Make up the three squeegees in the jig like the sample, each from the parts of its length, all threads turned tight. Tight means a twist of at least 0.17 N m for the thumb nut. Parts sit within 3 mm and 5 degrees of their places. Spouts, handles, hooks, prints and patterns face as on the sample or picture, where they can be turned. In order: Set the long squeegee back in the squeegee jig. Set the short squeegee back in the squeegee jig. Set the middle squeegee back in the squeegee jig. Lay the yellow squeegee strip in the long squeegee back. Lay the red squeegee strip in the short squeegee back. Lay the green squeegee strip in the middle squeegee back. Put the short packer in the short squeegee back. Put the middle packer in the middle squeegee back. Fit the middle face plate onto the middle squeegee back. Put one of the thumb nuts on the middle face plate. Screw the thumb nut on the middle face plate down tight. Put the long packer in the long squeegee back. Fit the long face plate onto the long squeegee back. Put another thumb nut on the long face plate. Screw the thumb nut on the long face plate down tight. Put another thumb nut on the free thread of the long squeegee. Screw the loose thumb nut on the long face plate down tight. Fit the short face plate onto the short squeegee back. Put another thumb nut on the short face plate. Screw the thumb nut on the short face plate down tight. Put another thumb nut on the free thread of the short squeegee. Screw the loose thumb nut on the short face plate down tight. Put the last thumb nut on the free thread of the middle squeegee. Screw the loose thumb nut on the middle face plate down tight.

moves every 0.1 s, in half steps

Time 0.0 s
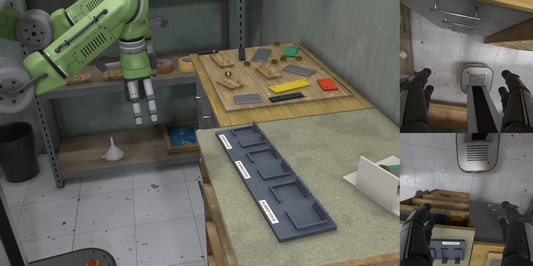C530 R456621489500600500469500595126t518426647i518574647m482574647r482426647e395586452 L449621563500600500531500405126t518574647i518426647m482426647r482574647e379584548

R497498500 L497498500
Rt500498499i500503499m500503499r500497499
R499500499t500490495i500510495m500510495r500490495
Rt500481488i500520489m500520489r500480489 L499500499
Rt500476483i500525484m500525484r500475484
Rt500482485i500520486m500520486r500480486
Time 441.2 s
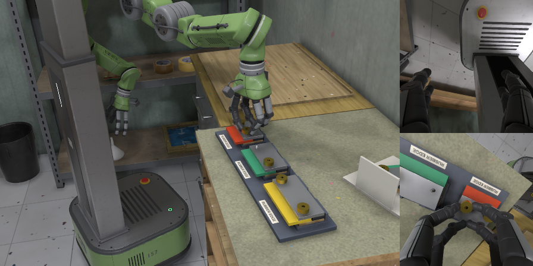C530 R526636487500600500437500578017t518484646i518517646m482506643r482493643e478583547 L393729663464591478553500415126t518574647i518426647m482426647r482574647e371614655

R505498491500576500500
R504498487500598500500
R502498486500612500500
R498498484500618500500
R495498485500618500500
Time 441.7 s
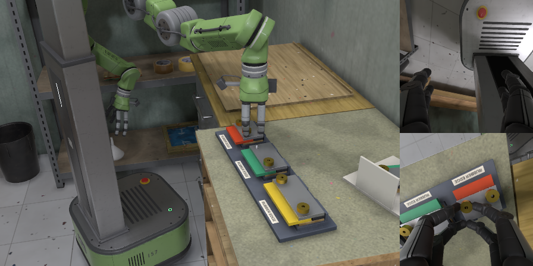C530 R527636483500600500524500597017t518484646i518517646m482506643r482493643e480585543 L393729663464591478553500415126t518574647i518426647m482426647r482574647e371614655

R491500486500620500500
R487500488500620500500
R486498489500618500500
R484498493500618500500
R483498498500620500500
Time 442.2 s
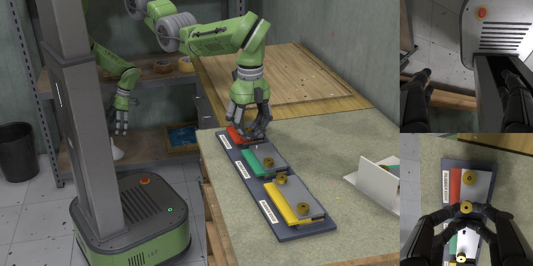C530 R524636480500600500597500526017t518484646i518517646m482506643r482493643e479589541 L393729663464591478553500415126t518574647i518426647m482426647r482574647e371614655

R482498499500620500500
R482500505500618500500
R482500508500618500500
R485500510500620500500
R488500513501620501500
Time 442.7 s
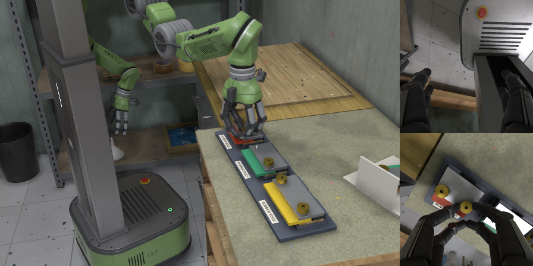C530 R520637481500600500569500428017t518484646i518517646m482506643r482493643e477594542 L393729663464591478553500415126t518574647i518426647m482426647r482574647e371614655

R490498516501618501500
R492498517500616500500
R496500516500596500500
R497500511500570500500
R499498507500538500500
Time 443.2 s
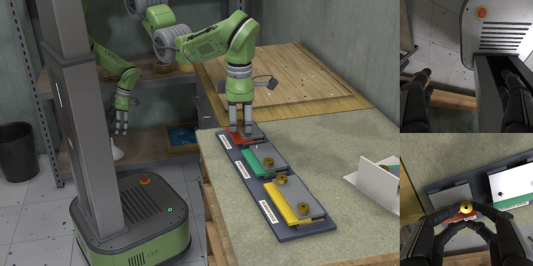C530 R518637485500600500494500400017t518484646i518517646m482506643r482493643e476598544 L393729663464591478553500415126t518574647i518426647m482426647r482574647e371614655

hold
hold
Rt500507498i500489497m500498499r500502499
R499498501500496500500t500502499i500496499m500499500r500501500
R499498499500492500500t500499500i500501500m500501500r500499500
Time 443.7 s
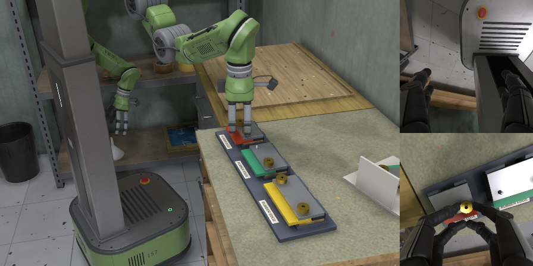C530 R518636485500600500493500400018t518483646i518517647m482506643r482493643e476598544 L393729663464591478553500415126t518574647i518426647m482426647r482574647e371614655

R499498499500486500500t500499500i500501500m500501500
R500496497500470500500t500498500i500502500m500502500r500498500
R500494494500450500500t500498500i500503500m500503500r500497500e500484497 Le500502500
R501494490500424500500t500497500i500503500m500503500r500497500
R504496487500402500500
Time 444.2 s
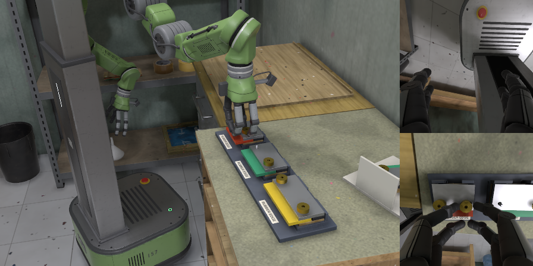C530 R519636483500600500537500407025t518479646i518521647m482510643r482490643e476595543 L393729663464591478553500415126t518574647i518426647m482426647r482574647e371614655

R507496487499390499500t500499500i500501500m500507502r500493502
R508496488499388499500m500509503r500492503
R511496491500388500500m500509503r500492503
R514496494500388500500m500506502r500494502
R516496498499388499500m500504501
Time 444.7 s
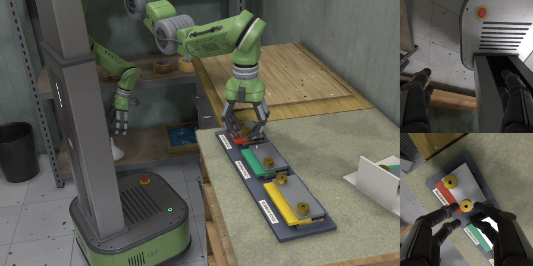C530 R522635480500600500598500481027t518479647i518521647m482519646r482481646e478591541 L393729663464591478553500415126t518574647i518426647m482426647r482574647e370614655

R516496501499388499500
R517498505500388500500
R514498508500388500500r500499500
R513498510499388499500
R510498512499388499500e502482510 Le500502500
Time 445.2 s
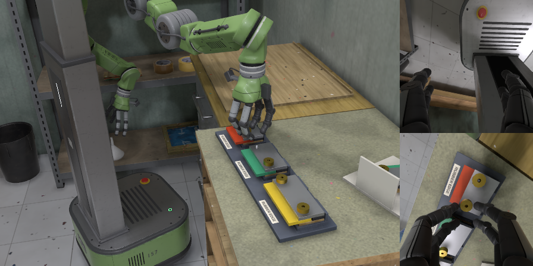C530 R526635481500600500569500573027t518479647i518521647m482521647r482479647e480587541 L393729663464591478553500415126t518574647i518426647m482426647r482574647e370614655

R509498517500388500500
R505498518500388500500
R502498518500388500500
R499498518500390500500
R495500517499390499500
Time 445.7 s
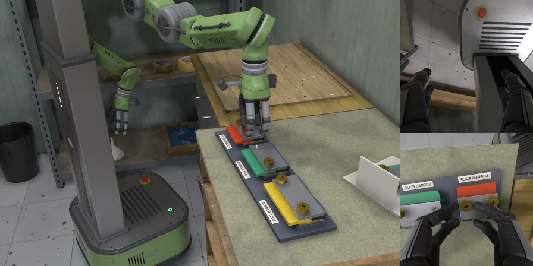C530 R527635485500600500476500597027t518479647i518521647m482521647r482479647e479583544 L393729663464591478553500415126t518574647i518426647m482426647r482574647e370614655

R493502516499392499500
R492502514500410500500
R493502510500434500500
R494502506500464500500
hold
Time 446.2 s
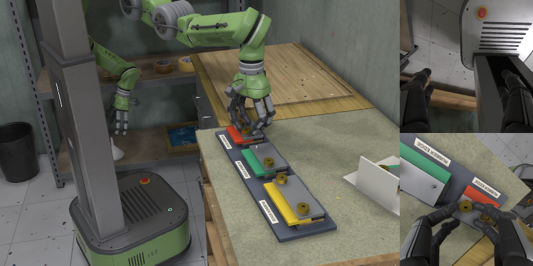C530 R526636488500600500425500566027t518479647i518521647m482521647r482479647e477582547 L393729663464591478553500415126t518574647i518426647m482426647r482574647e370614655

R499498501500498500500
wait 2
R500496500t500503500i500497500m500497500r500503500
R500496500500502500500t500505500i500495500m500495500r500505500
R500498500500506500500i500495500
R500498500500510500500t500505500i500495500m500495500r500505500
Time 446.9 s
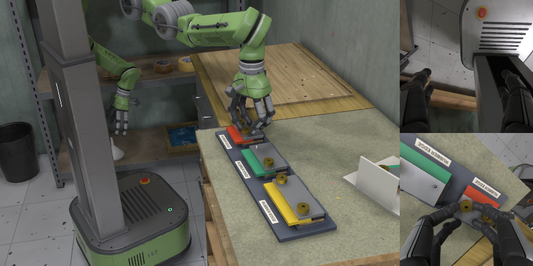C530 R526636487500600500426500568020t518482647i518519647m482517647r482482647e478582547 L393729663464591478553500415126t518574647i518426647m482426647r482574647e370614655

R501498499500526500500t501500500i500499500m500495500r500505500
R503498497500546500500t500501500i500497499m500499500r500501500
R504500493500574500500t500505498i500491497m500495498r500505498
R504500487500598500500t500509497i500487495m500491496r500509496
R502498483500610500500t500511496i500486495m500489495r500511495
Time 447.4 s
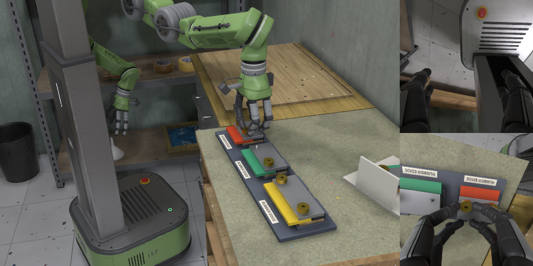C530 R527636486500600500469500595018t518483647i518517647m482511645r482489645e479584545 L393729663464591478553500415126t518574647i518426647m482426647r482574647e370614655

R500498483500612500500
R495498485500614500500t500510496i500485494m500495498r500505498
R493498485500614500500e503506489
R490498488500614500500e498502493
R487498488500614500500e498508493 Le499500501
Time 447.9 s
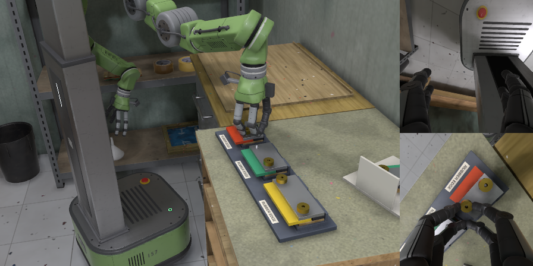C530 R526636481500600500564499577017t518484646i518517647m482506643r482493643e480586542 L393729663464591478553500415126t518574647i518426647m482426647r482574647e370614655

R486498492500614500500
R483498495500614500500
R483498498500612500500
R482498502500612500500
R482498505501612501500
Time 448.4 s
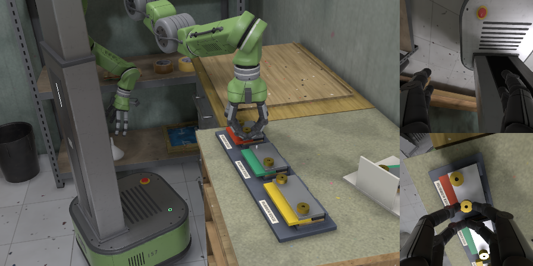C530 R522636480501600500600499497017t518484647i518517647m482506643r482493643e478590541 L393729663464591478553500415126t518574647i518426647m482426647r482574647e370614655

R482498508501614501500
R485498510500614500500
R488498513500614500500
R490498516500614500500
R492498517500610500500
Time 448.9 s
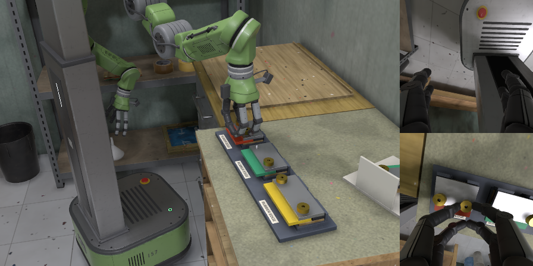C530 R519636482500600500541500409017t518483647i518517647m482506643r482493643e476595543 L393729663464591478553500415126t518574647i518426647m482426647r482574647e370614655

R495498514500590500500
R497498511500566500500
R499498507500538500500
hold
hold
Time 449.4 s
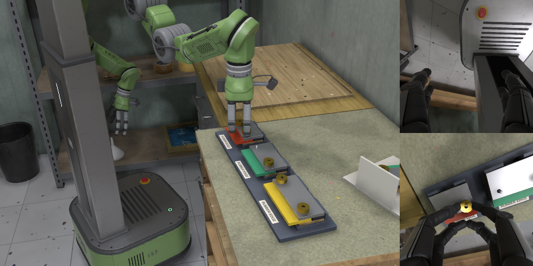C530 R518636485500600500491500400017t518483647i518517646m482506643r482493643e476598544 L393729663464591478553500415126t518574647i518426647m482426647r482574647e370614655

hold
R499498501500498500500t500505498i500493498m500498499r500502499
R497498500500496500500t499500500i500499500m500499500r500501500
R499498499500492500500t500499500i500501500m500501500r500499500
R499496499500486500500t500499500i500502500m500502500r500498500
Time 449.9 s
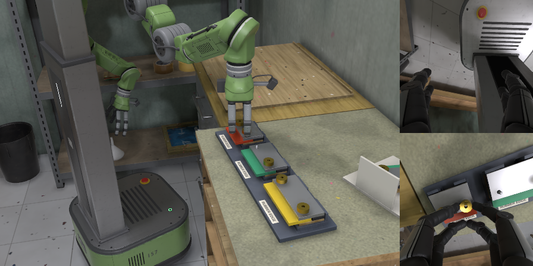C530 R518636484500600500495500400020t518481647i518518647m482507644r482493643e476597544 L393729663464591478553500415126t518574647i518426647m482426647r482574647e370614655

R500496497500470500500t500498500i500502500m500503500r500497500
R500494494500450500500t500498500i500503500m500503500r500497500
R501494490500424500500t500497499i500503499m500504500r500496500
R504496487500402500500t500499500i500502500m500508502r500493502
R507498487500390500500m500509502r500492502
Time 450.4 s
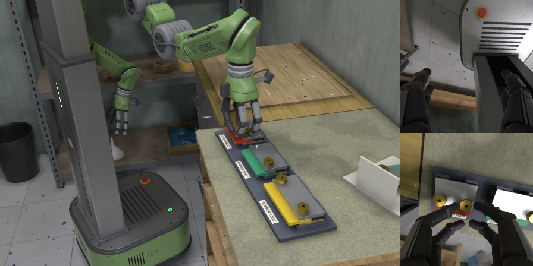C530 R519635482500600500554500416026t518479647i518521646m482513644r482487644e477595543 L393729663464591478553500415126t518574647i518426647m482426647r482574647e370614655

R510498490500388500500m500508502r500492502e505476491 Le499500501
R513498493499388499500t501500500m500506502r500494502e507476493
R514498494499388499500
R516498498500388500500
R516498501500388500500r500499500
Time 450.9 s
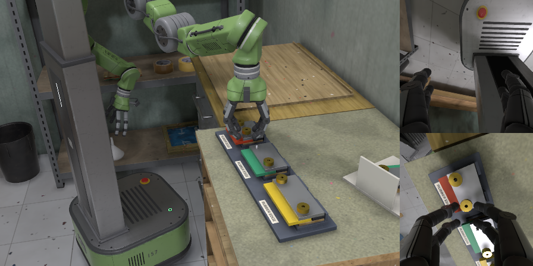C530 R523635480500600500600500501027t519479647i518522647m482521647r482480647e478589541 L393729663464591478553500415126t518574647i518426647m482426647r482574647e371614655

R516498504500388500500r500499500
R514498508499388499500
R513498510499388499500
R512498514500388500500
R509498517500388500500
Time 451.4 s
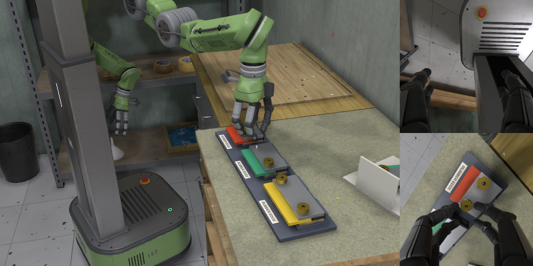C530 R526635482500600500553500585027t519479647i518522647m482521647r482479646e480586542 L393729663464591478553500415126t518574647i518426647m482426647r482574647e371614655

R505498518500388500500
R502498518500388500500e496482513 Le500502500
R499498518500388500500
R495500517500388500500
R493502516500392500500
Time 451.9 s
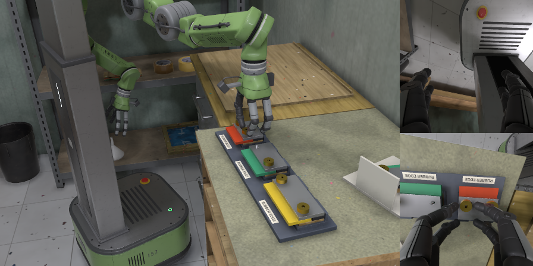C530 R526635486500600500457500590027t519479647i518522647m482521647r482479646e479582545 L393729663464591478553500415126t518574647i518426647m482426647r482574647e371614655

R493502513499410499500
R493502510500434500500
R494500506500464500500
hold
hold
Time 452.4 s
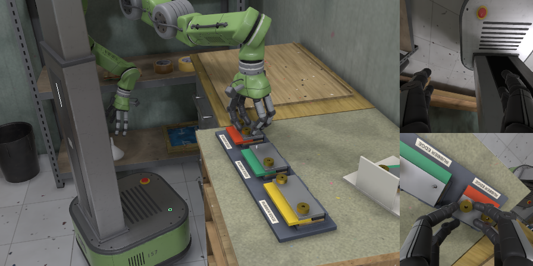C530 R526636487500600500425500566027t519479647i518522647m482521647r482479646e477582547 L393729663464591478553500415126t518574647i518426647m482426647r482574647e371614655

hold
Rt500505500i500494500m500495500r500505500
R499498501500502500500
R499498501500506500500t500505500m500495500
R500500500500512500500t500501500i500499500m500495500r500505500
R501500499500526500500m500496500r500505500
